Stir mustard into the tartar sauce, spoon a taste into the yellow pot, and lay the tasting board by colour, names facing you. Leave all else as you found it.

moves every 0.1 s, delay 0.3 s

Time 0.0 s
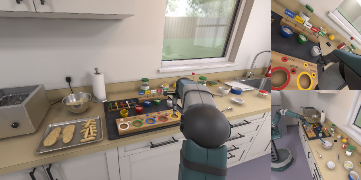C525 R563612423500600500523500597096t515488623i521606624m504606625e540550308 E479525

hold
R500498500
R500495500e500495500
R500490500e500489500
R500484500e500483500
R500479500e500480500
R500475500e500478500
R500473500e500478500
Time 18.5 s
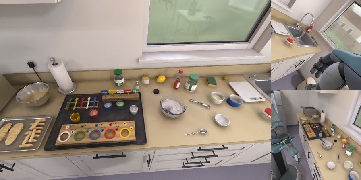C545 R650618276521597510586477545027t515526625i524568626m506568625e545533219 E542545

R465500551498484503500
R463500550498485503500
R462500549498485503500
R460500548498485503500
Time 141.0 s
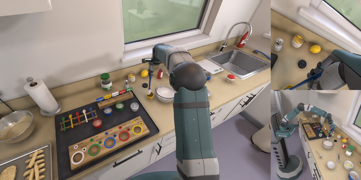C545 R529638428499598481496519598000t514536624i526550626m507544624e540561324 E498544

hold
hold
hold
hold
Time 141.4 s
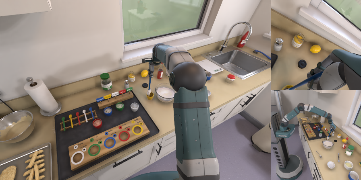C545 R529639428499598481496519598000t514536624i526550626m507544624e540561324 E498544

hold
hold
hold
hold
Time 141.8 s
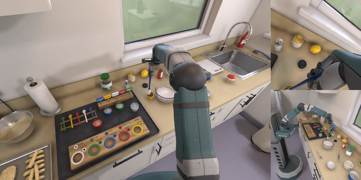C545 R529639428499598481496519598000t514536624i526550626m507544624e540561324 E498544

hold
hold
hold
hold
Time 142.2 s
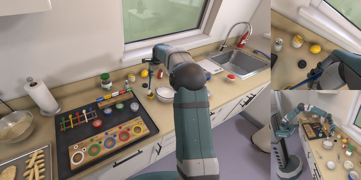C545 R529639428499598481496519598000t514536624i526550626m507544624e540561324 E498544

hold
hold
hold
hold
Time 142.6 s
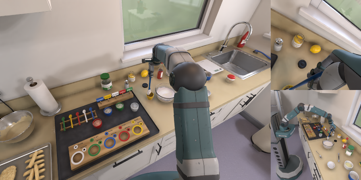C545 R529639428499598481496519598000t514536624i526550626m507544624e540561324 E498544

hold
hold
hold
hold
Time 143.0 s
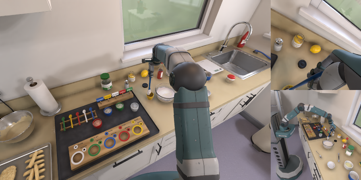C545 R529639428499598481496519598000t514536624i526551626m507544624e540561324 E498544

hold
R503500496
R505500493500501500500
R505499494
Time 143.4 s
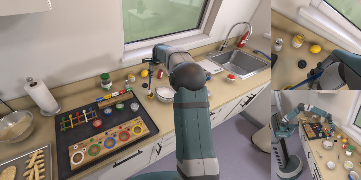C545 R529639428499598481496519598000t514536624i526551626m507544624e540561324 E498544

R502496498
R500480501
R500469500
R500492499
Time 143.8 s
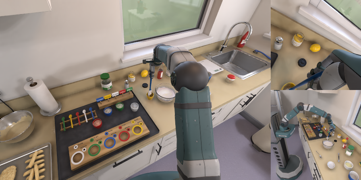C545 R530639426499598481497519598000t514536624i526551626m507544624e540559322 E498544

R500526500
R500531501
R500514501
hold
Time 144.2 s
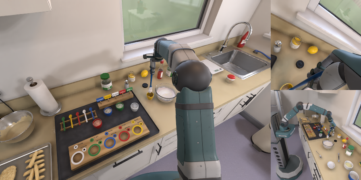C545 R530632426499598482497518598000t514536624i526551626m507544624e540558321 E498544

hold
hold
hold
hold
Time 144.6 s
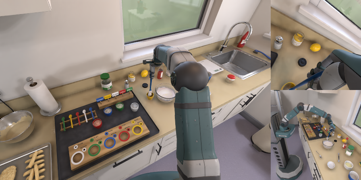C545 R530639426499598481497519598000t514536624i526551626m507544624e540559323 E498544

hold
R500500500
hold
hold
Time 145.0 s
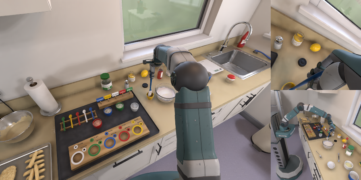C545 R530640426499598481497519598000t514536624i526551626m507544624e540559323 E498544

hold
R500493500
R500485500
R502473499
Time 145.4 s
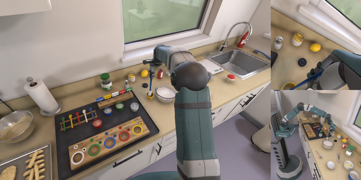C545 R530640426499598481497519598000t514536624i526551626m507544624e540559322 E498544

R505466498500501500500
R516466496502503500500
R528471492504506501500
R540479486507508501500
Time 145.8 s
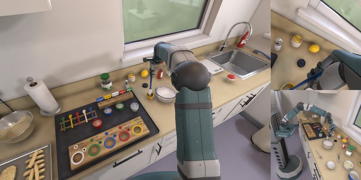C545 R530634426499598481497519598000t514536624i526551626m507544624e541558321 E498544

R546486480511510501500
R545494471517511501500
R539501461523512501500
R532509453528511501500
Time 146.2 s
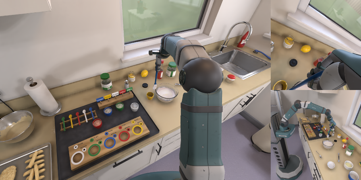C545 R540622423497599487504513599000t514536624i526551626m507544624e544551314 E498544

R526517449531511501500
R517526451532509501500
R510533454532507501500
R504534460529505501500
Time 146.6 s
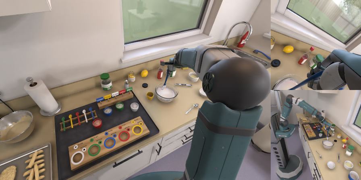C545 R556622410495598519520483596000t514536624i526551626m507544624e547539292 E498544

R501532466525503501500
R499521479515502501500
R499510492
R500503500501500500500
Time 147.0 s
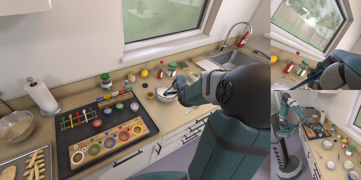C545 R561632393497580560530444577000t514536624i526551626m507544624e548537286 E498544

R500501500
hold
hold
hold
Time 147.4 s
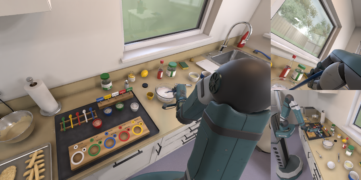C545 R561637388498571570532434568000t514536624i526551626m507544624e550540293 E498544

hold
R500500501
hold
hold
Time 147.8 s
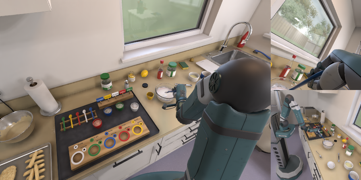C545 R561637388498571570532434568000t514536624i526551626m507544624e550540293 E498544

hold
hold
hold
hold
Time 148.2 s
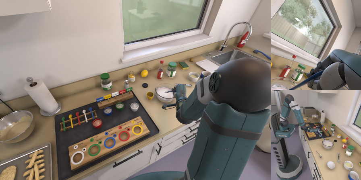C545 R561637388498571570532434568000t514536624i526551626m507544624e550540293 E498544

hold
hold
R501505501501500500500
R503511503502500500500
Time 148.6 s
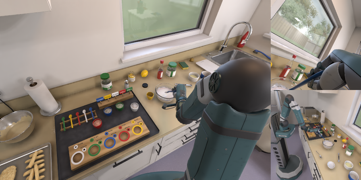C545 R561637388498571570532434568000t514536624i526551626m507544624e550540293 E498544

R505520507503501499500
R506526509505501499500
R505529510504501499500
R504527510503500500500
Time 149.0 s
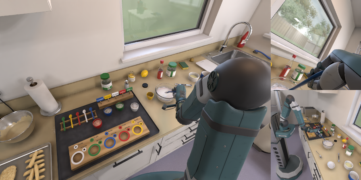C545 R561639388498571571532433567000t514536624i526551626m507544624e551541297 E498544

R502524509503500500500
R501523507505500501500
R500523506508500502500
R500521504510500502500
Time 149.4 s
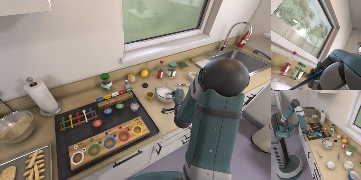C545 R563650392499567574532430564000t514536624i526551626m507544624e554550311 E498544

R500515502511500502500
R500509499510500501500
R500502498509500500500
R499496497507500500500
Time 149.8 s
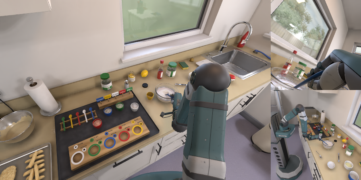C545 R563659395498559581534424556000t514536624i526551626m507544624e556563324 E498544

R500492496505500500500
R500489495503500500500
R501486494
R501483494500500501500
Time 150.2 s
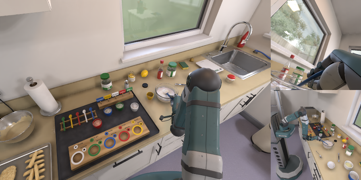C545 R563660395498549587534418546000t514536624i526551626m507544624e557570330 E498544

R501481493499500502500
R501482493
R500484493501500501500
R498487492503500501500
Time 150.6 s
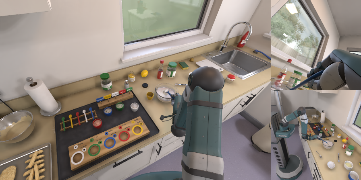C545 R563655393498546589535417544000t514536624i526551626m507544624e557566327 E498544

R494492491507499500500
R490496491509498498500
R489499493510498498500
R490500494509498498500
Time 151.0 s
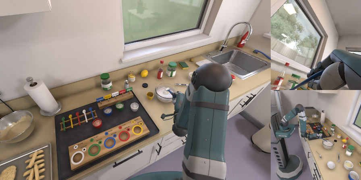C545 R563648390497546589536418543000t514536624i526551626m507544624e556560322 E498544

R494500496506499499500
hold
hold
R500500500
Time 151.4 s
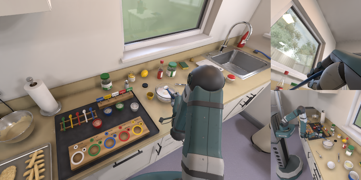C545 R559646387496534594533412534000t514536624i526551626m507544624e556566327 E498544

hold
hold
hold
hold
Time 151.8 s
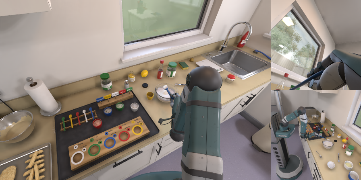C545 R559646386495532595533411532000t514536624i526551626m507544624e555567328 E498544

hold
R496499499500499500500
R491499499499498501500
R482498498498496501500
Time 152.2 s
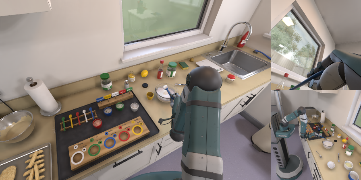C545 R559646386495532595533411532000t514536624i526551626m507544624e555567328 E498544

R475498497498494501500
R469498496497493501500
R467499496497492502500
R471504497497493502500
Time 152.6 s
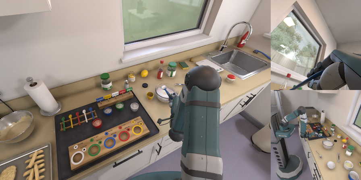C545 R555646386492534594533412534000t514536624i526551626m507544624e553566327 E498544

R478510499496494502500
R487516501496497501500
R494517501497498501500
R499512501
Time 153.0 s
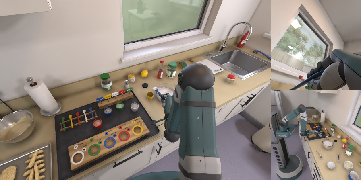C545 R543646384482537591531414541000t514536624i526551626m507544624e547564327 E498544

R500504501499500500500
R500500500
hold
hold
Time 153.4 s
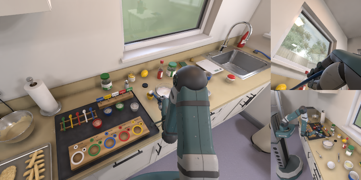C545 R539652384479541589531416546000t514536624i526551626m507544624e545567329 E498544

hold
hold
hold
hold
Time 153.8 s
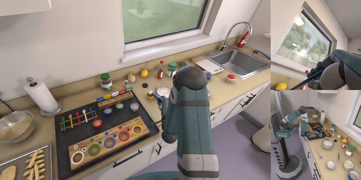C545 R539653384479541589530417546000t514536624i526551626m507544624e545567329 E498544

hold
hold
hold
hold
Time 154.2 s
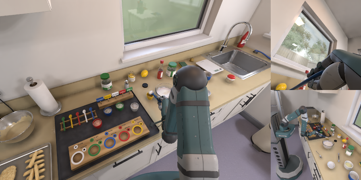C545 R539653384479541589530417546000t514536624i526551626m507544624e545567329 E498544

hold
hold
hold
hold
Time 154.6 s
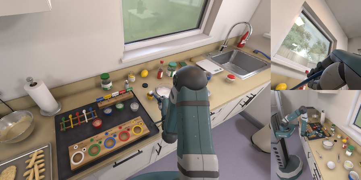C545 R539652384479541589530417546000t514536624i526551626m507544624e545567329 E498544

hold
hold
hold
hold
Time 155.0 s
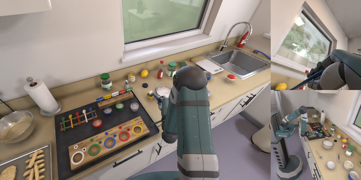C545 R539652384479541589530417546000t514536624i526551626m507544624e545567329 E498544

hold
R500499501498500500500
R499497504495500499500
R497493508490500497500
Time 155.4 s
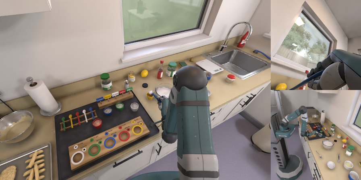C545 R539652384479541589530417546000t514536624i526551626m507544624e545567329 E498544

R496489512485499495500
R494483517480498493500
R493478523475497491500
R493474529471497490500
